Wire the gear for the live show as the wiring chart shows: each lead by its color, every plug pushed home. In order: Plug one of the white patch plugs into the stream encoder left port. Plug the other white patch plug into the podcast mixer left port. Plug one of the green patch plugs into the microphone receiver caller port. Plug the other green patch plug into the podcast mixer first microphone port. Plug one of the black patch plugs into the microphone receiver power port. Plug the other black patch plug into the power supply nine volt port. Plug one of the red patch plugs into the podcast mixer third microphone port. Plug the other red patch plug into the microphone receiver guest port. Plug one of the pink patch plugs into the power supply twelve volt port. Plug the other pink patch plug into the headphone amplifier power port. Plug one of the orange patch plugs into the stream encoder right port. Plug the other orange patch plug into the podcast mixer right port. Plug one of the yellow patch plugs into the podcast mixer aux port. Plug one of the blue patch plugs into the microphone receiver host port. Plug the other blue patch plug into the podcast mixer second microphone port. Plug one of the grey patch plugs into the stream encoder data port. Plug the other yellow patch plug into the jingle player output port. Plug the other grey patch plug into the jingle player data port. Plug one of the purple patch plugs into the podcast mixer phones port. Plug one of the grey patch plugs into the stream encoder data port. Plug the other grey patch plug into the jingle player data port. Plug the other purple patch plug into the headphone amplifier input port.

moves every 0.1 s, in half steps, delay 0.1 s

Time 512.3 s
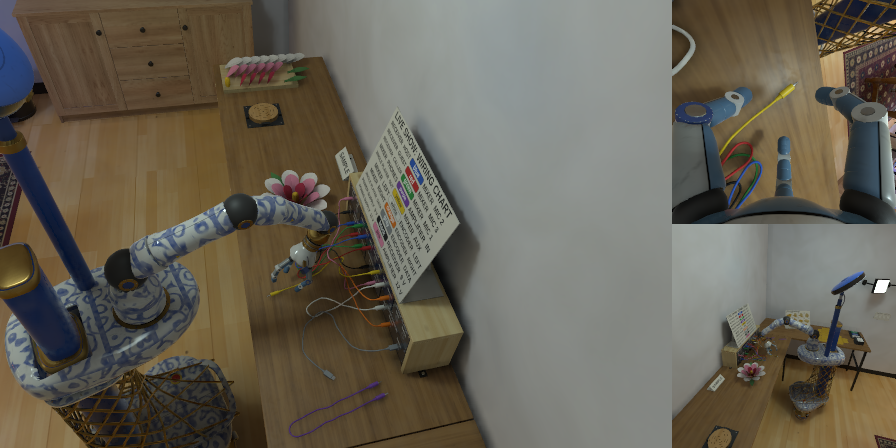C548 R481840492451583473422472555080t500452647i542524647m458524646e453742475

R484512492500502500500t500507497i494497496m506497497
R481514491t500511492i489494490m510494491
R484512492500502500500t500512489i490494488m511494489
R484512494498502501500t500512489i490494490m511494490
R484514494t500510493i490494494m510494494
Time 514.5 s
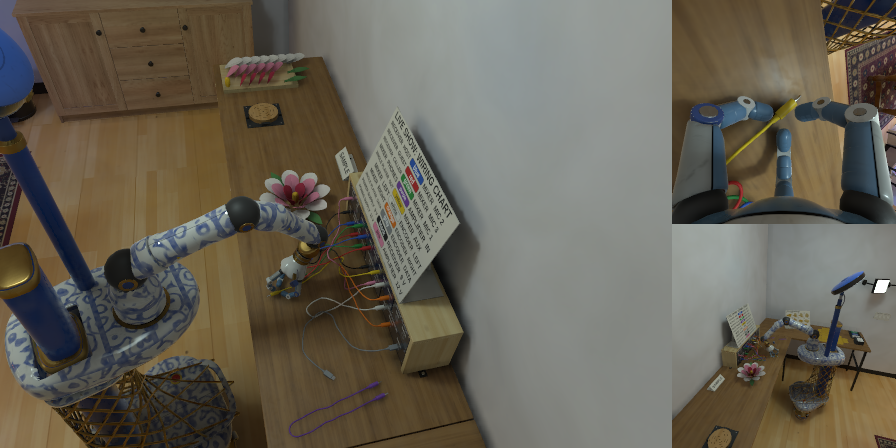C548 R473852489450583474423472557028t500478633i519511633m481511633e455744474

R500508500
R500508500
R500510500
R500510500
R500508500
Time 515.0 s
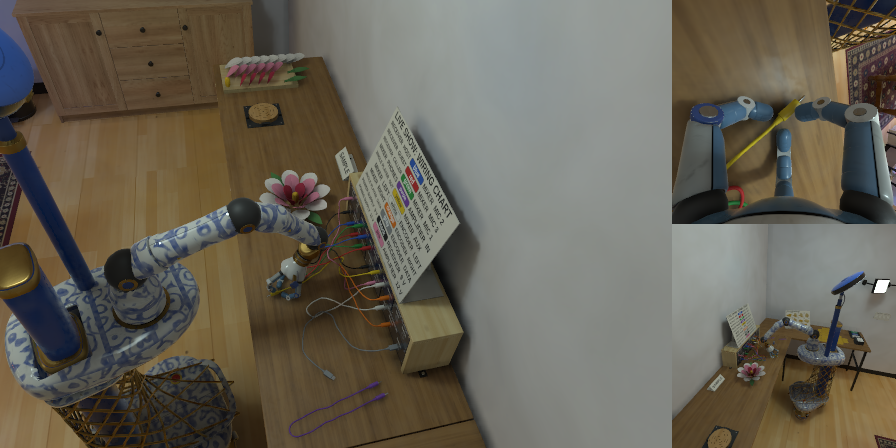C548 R473854489450583474423472557027t500478632i519511633m481511633e455745474

R500500500
hold
hold
hold
hold
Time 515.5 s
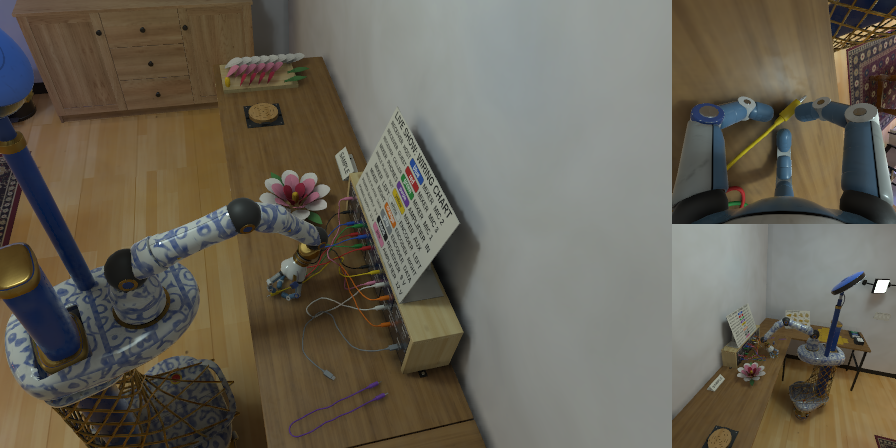C548 R473854489450583474423472557027t500478632i519511633m481511633e455745474

hold
R497502499t500505500i496498500m504498500
R497506499
Rt500505500i496498500m504498500
R498508501t500504500i496497500m504497500
R498508501i496497500m504497500
R498508501t500503500i496497500m504497500
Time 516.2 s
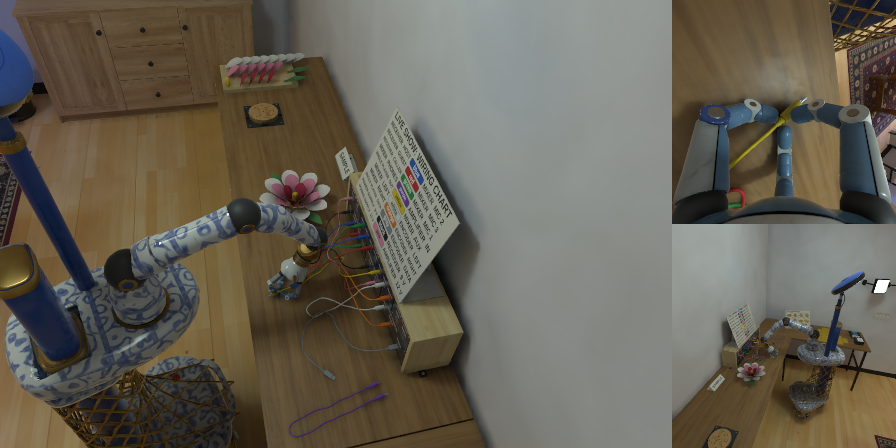C548 R473855489451583474423472558014t500485632i513507633m487508633e455745474

R498508501t500504501i495498500m504497500
R498510501i499500500m504497500
Rt500504500m504497500
Rt500505500m500499500
R497508499t500500499m500498500
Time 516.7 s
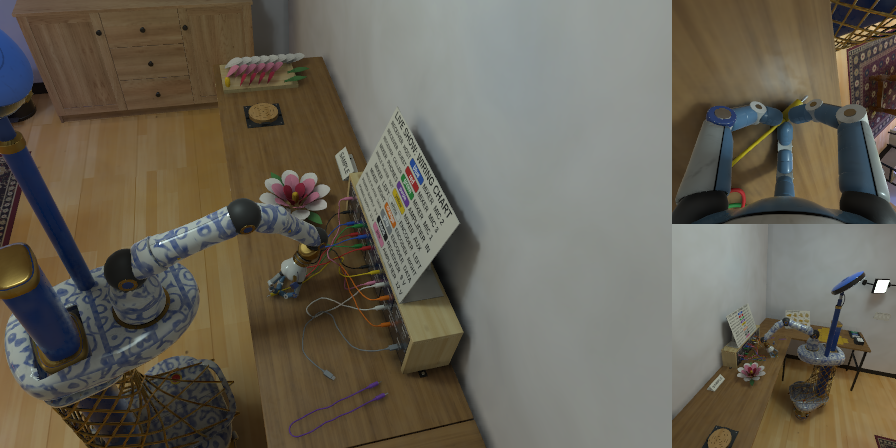C548 R473855489450583474423472557008t500490633i514507633m491507633e455746474

Rt500503498i494497497m505496497
R497504499m505495496
R497498499
R497492499
R497482499
